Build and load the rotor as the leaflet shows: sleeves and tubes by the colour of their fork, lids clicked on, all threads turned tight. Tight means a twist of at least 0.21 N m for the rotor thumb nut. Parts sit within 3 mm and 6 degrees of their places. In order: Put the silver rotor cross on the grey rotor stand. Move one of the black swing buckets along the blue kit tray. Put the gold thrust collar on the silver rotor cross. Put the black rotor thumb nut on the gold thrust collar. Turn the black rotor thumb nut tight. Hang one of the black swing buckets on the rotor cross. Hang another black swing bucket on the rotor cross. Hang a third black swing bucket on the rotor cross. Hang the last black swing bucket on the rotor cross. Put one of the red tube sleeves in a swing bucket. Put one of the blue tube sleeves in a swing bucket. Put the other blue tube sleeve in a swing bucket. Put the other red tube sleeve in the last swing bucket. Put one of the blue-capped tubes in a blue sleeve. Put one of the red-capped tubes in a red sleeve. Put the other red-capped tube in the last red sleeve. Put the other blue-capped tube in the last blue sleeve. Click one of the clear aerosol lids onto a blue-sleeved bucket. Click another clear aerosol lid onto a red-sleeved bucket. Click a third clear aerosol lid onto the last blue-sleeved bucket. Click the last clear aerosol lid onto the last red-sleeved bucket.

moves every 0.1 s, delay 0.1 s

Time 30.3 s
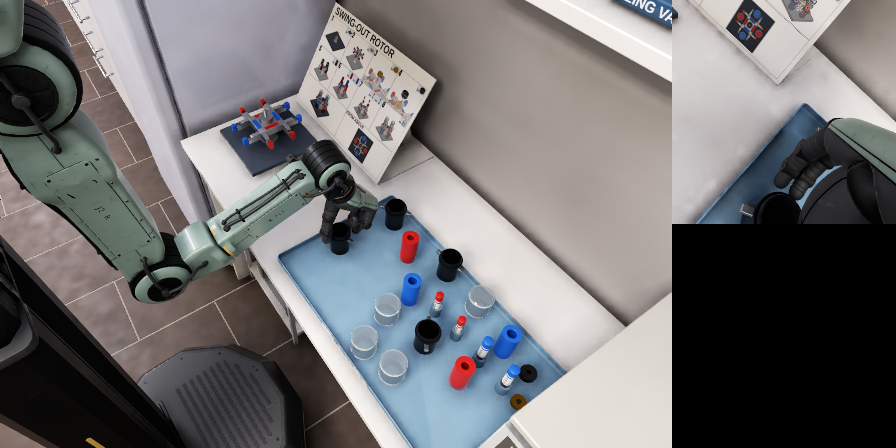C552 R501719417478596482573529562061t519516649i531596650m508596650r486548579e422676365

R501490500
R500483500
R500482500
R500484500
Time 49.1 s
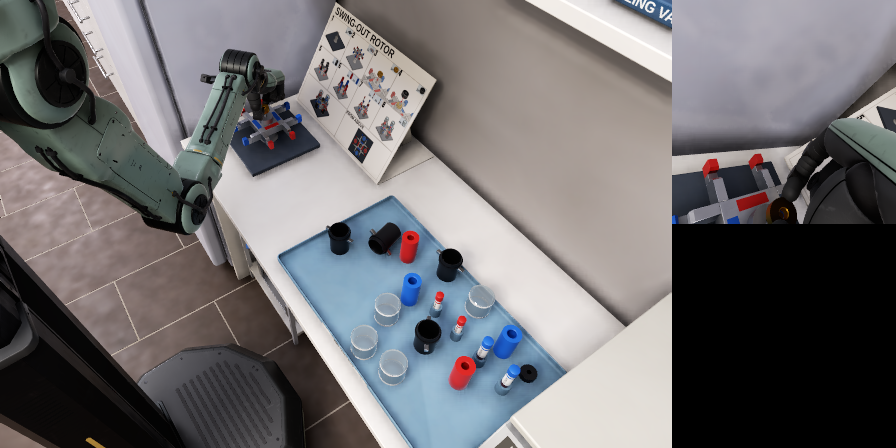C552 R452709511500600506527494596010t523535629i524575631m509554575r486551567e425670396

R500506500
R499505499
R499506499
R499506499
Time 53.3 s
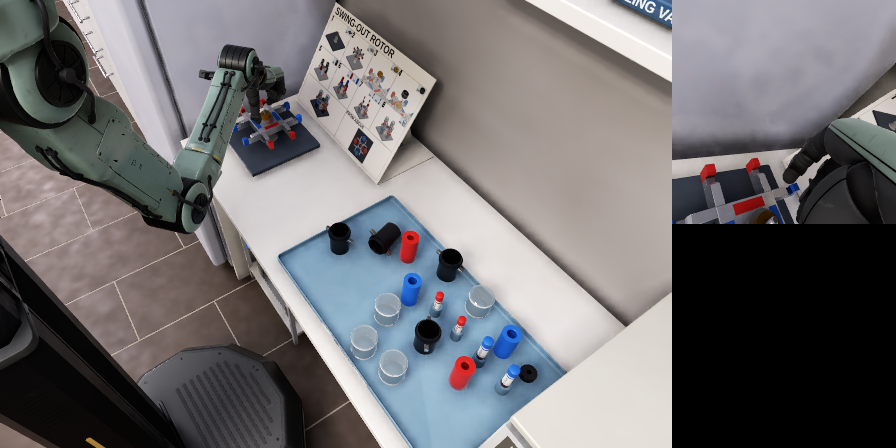C552 R452706510500600506527494596086t521498649i526620650m504587644r487548579e425670396

Ri505506499m504537505
Rt498496499m503516500
Ri501501500
hold
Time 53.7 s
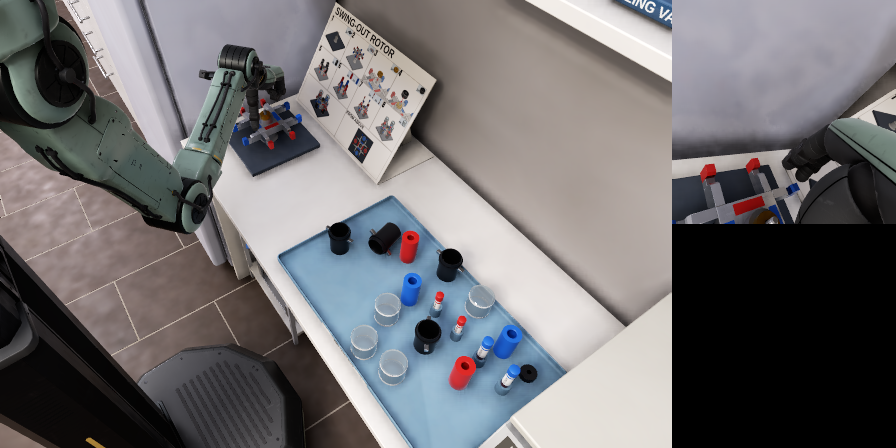C552 R452706510500600506527494596115t520487648i531626649m508625650r487548579e425670396

R501499500t500505501i500499500m500500499
R508494491500502500500t500508501i500496500m500496499
R516488479500504499500t500511501i500494500m500492500
R525490466499506499500t500510500i500494499m500490500
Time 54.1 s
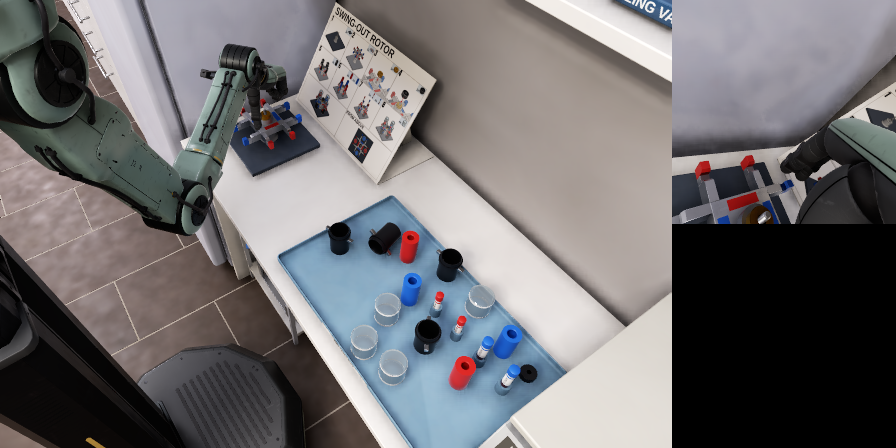C552 R454704508500600506529494595107t520494649i530619651m508623649r487548579e425670395

R534495457499508499500t500510500i500493499m500490501
R537498453499509499500t500510500i501492499m500490500
R538499452498510499500t500511500i501491500m500489500
R538500451498510498500t500511500i500490500m500489500
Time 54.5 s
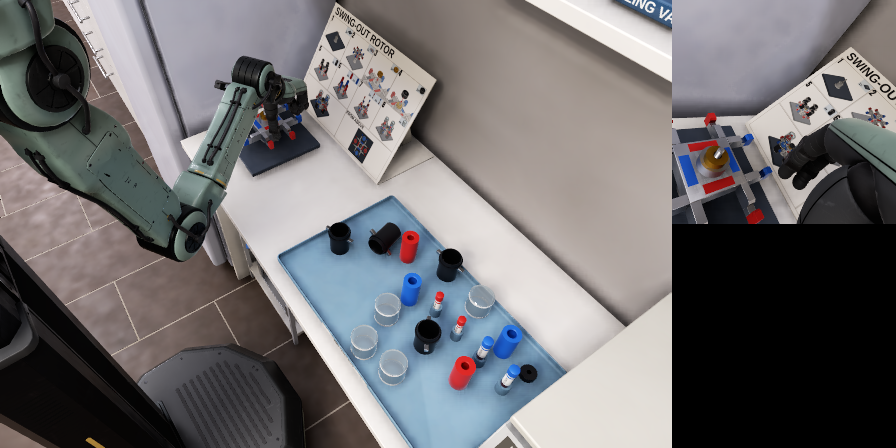C552 R472702486503600505543494590079t520509649i531607650m508607650r487548579e425674381

R538500451498509498500t500511500i500490500m500489500
R538499451498509498500t500509500i500490500m500490500
R539499452498509498500t500509500i500490500m500490500
R538500452498510499500t500507500i500489500m500490500
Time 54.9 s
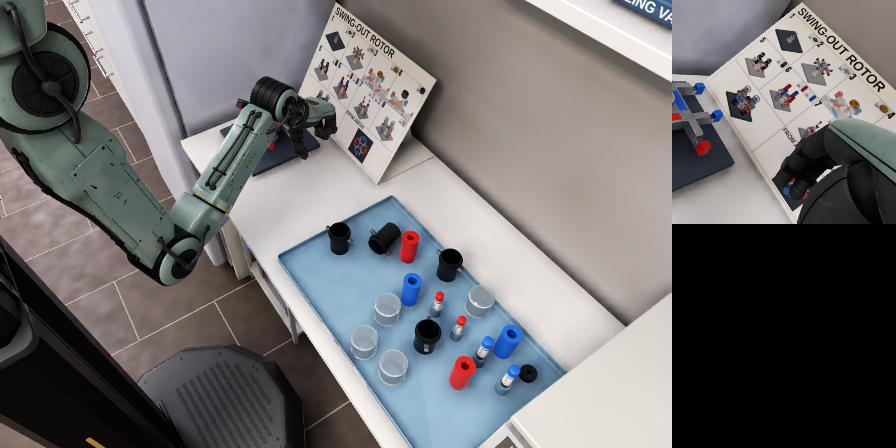C552 R489701464506600503555495584053t520521649i531594650m508593650r487548579e423676372

R538500452498510499500t500502500i500495500m500495500
R538499452498509498500t500502500i500495500m500496500
R539499452498509498500t500503499m500497499
R539499452498510499500t500499500i500499500m500499500
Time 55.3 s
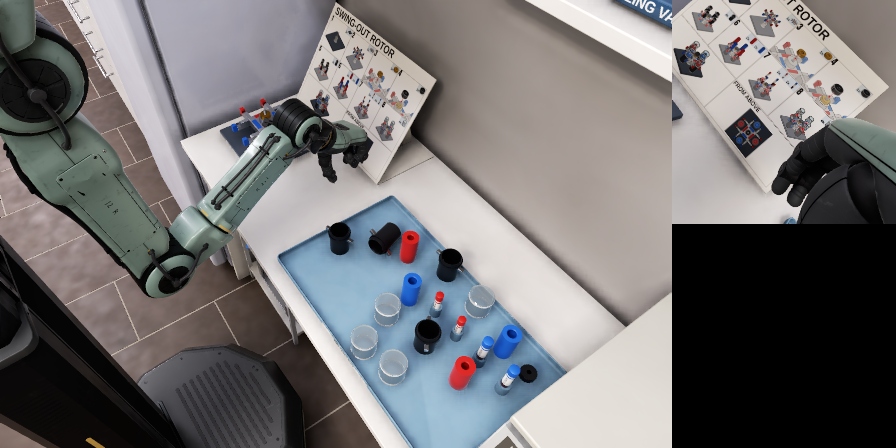C552 R504701446507600500565495576043t520525649i531587650m508587650r487548579e423676368

R539500452497510499500t499500500
R539500452497509498500i500500499
R539499451498509498500t500501500i500499500
R539499451498510499500
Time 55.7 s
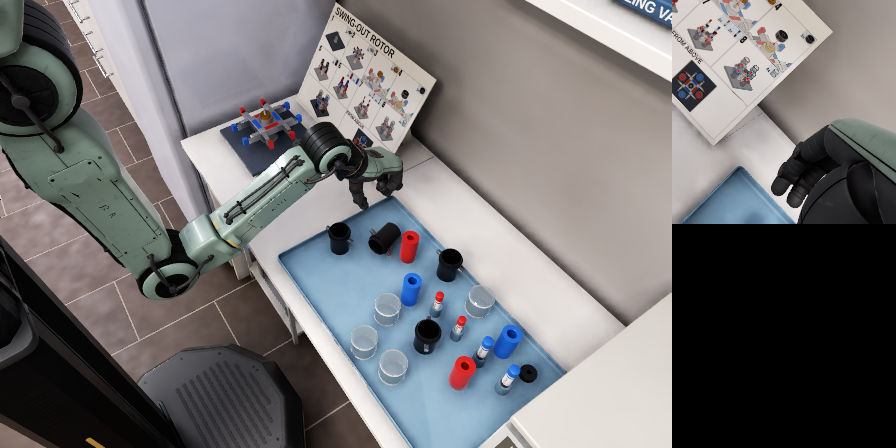C552 R523701421509600497576496565042t519525649i531586650m508586650r487548579e426676366

R539499452497510499500
R539499452497509499500
R539499452498509499500
R539499451498510499500
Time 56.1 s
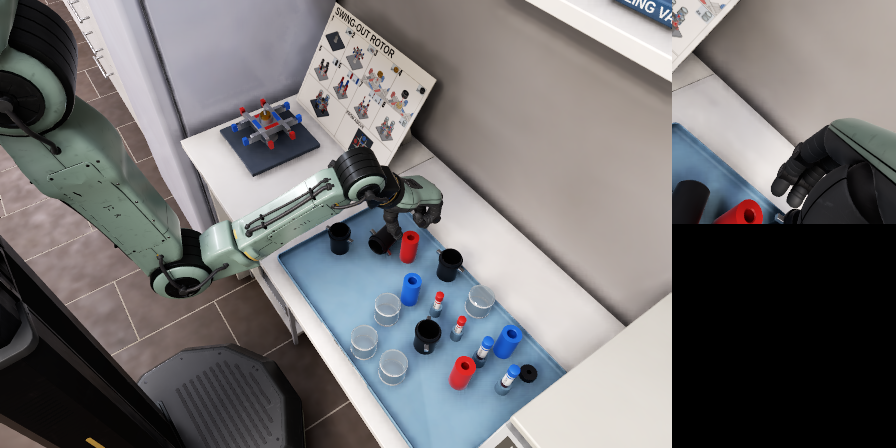C552 R541700400508599493584497554041t519526649i531586650m508586650r487548579e435675366

R539499451497510499500
R539499452497509499500
R540499452498509499500
R540498452498510499500
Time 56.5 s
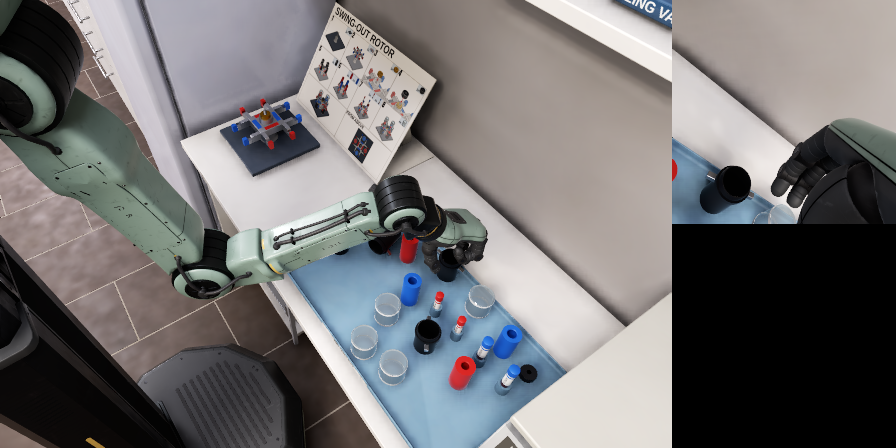C552 R558700378507599489591498541041t519526649i531586650m508586650r487548579e447671363

R539498452497510499500
R539499452497509499500
R540499452498509499500
R539501452498510499500
